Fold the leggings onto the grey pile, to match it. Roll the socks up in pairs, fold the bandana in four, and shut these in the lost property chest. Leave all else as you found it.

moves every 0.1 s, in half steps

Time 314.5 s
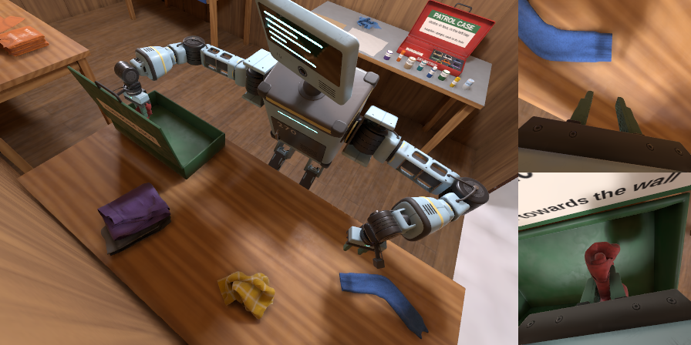C554 R383711475506600497417507556015e440653524 L604709324499600500403499522041e676651351

R468552511496502496500
R472552509497502497500
R482538505499504499500
R492516503
hold
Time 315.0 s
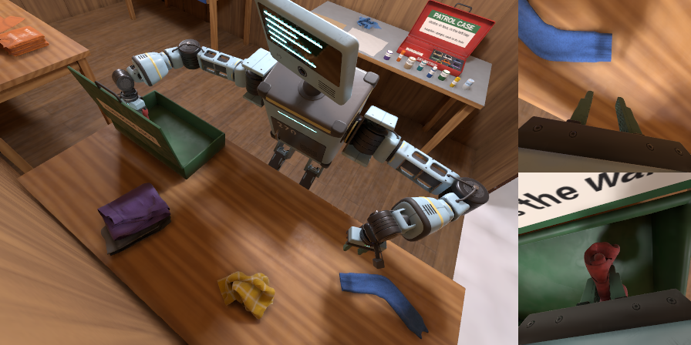C554 R377722477508599494419510557015e438654519 L603709324500600500403500522041e676651351

hold
hold
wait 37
R504500498
R507502496499500499500
R508502494
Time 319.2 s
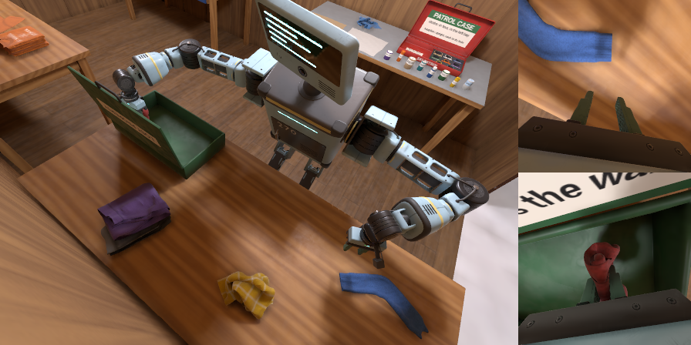C554 R378722477508599494419510557015e438654519 L604709324499600500403499522041e676651351

R510502493
R511502494
R510504495
R508504494
R508504494
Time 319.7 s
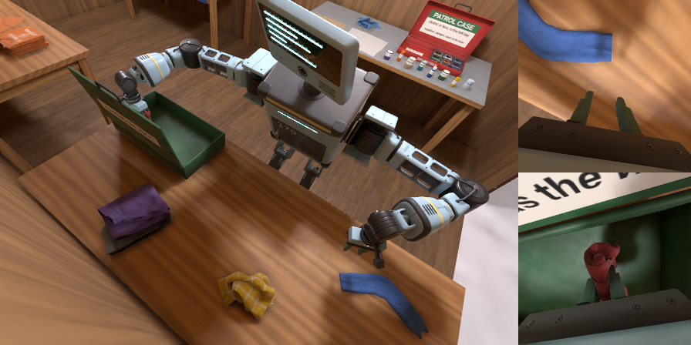C554 R380723475508599494419511557015e439654520 L604709324499600500403499522041e676651351

R510504493
R511504494
R510506495
R507506496
R508506494
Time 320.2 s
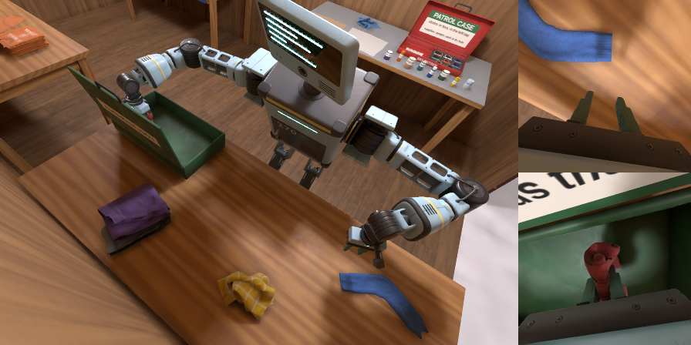C554 R383724474509599494419511557015e439654521 L604709324499600500403499522041e676651351

R508506494
R507508496
R507508496
R508508494
R507508496
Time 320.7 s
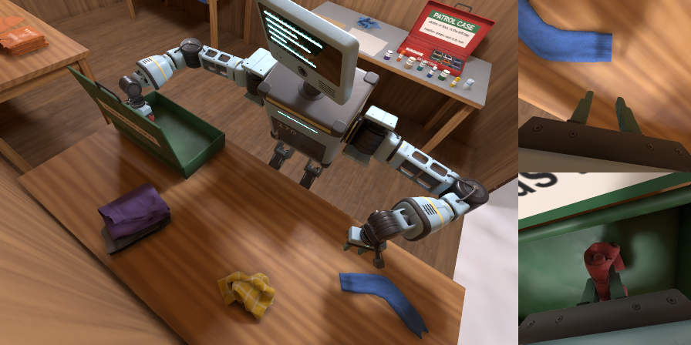C554 R385726472508599494419511557015e439654522 L604709324500600500403500522041e676651351

R507508496
R507510496
R506510497
R504510496
R504510496
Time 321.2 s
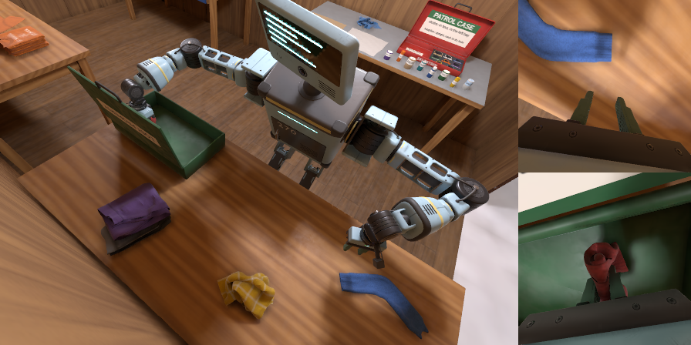C554 R386729471508599494419510557015e439655522 L604709324499600500403499522041e676651351

R504510496
R504510498
R503510500
R501508499
hold
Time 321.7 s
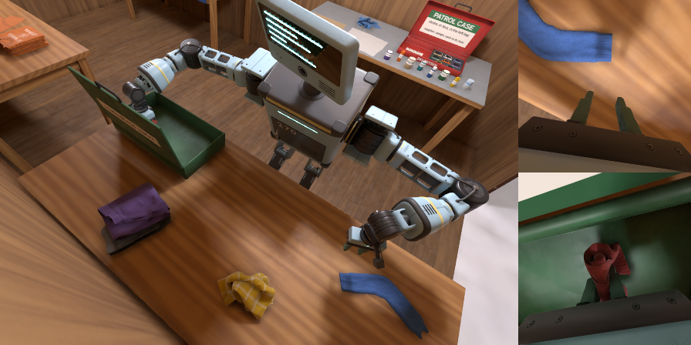C554 R387731471508599494419510557015e439655521 L604709324499600500403499522041e676651351

R500500500
hold
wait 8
R500500500501500499510
hold
R500500500500500500505
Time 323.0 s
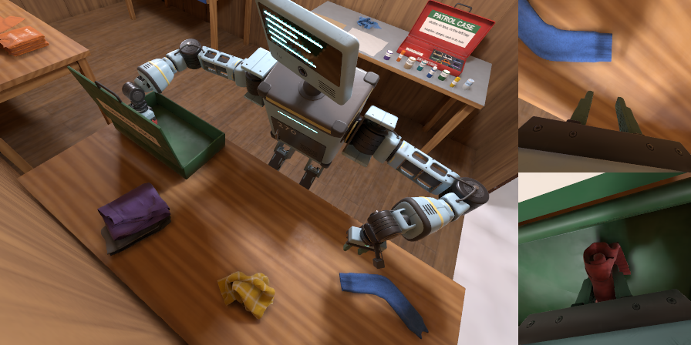C554 R387731471509599494419511557025e439655521 L604709324499600500403499522041e676651351

R500500500
R500500500500500500515
hold
hold
R500498500
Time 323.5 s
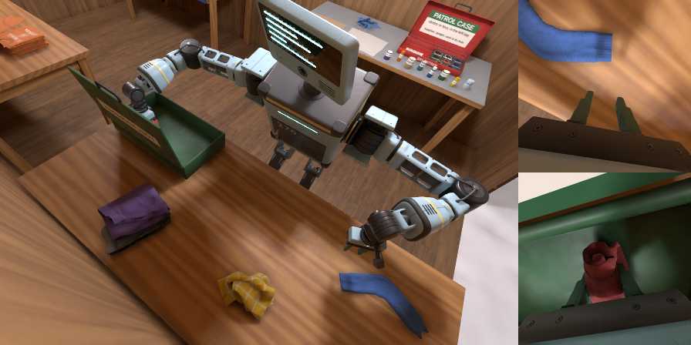C554 R387731471509599494419511557045e439655521 L604709324499600500403499522041e676651351

R500498500500500500513
R500498500
R500498500500500500514
R500494500
R500492500500500500514
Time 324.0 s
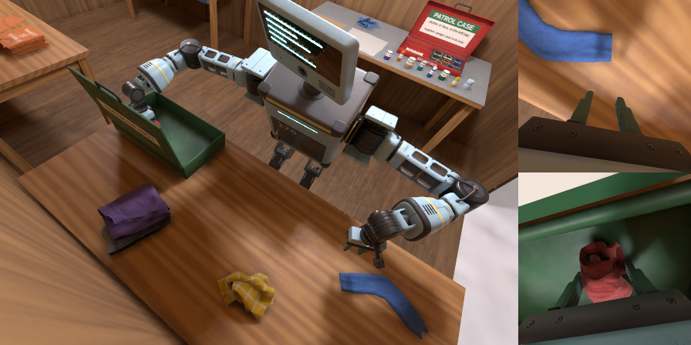C554 R387730471509599494419511557072e439655521 L604709324500600500403500522041e676651351

R500492500
R500488500
R500478500
R500468500500500500503
R501456499
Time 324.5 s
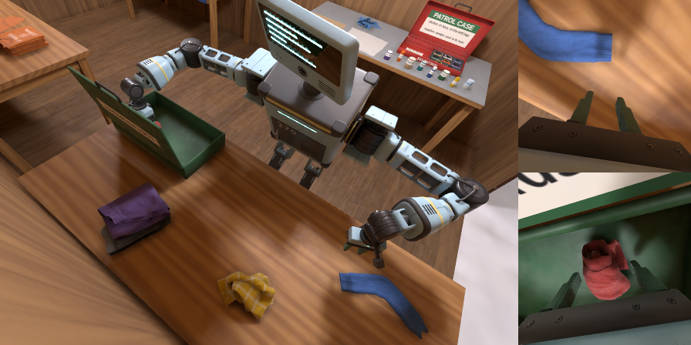C554 R387725471509599494419511557088e439654522 L604709324500600500403500522041e676651351

R501448499
R501446499
R504448498501500501500
R507454498502496504500
R510458498504494507503
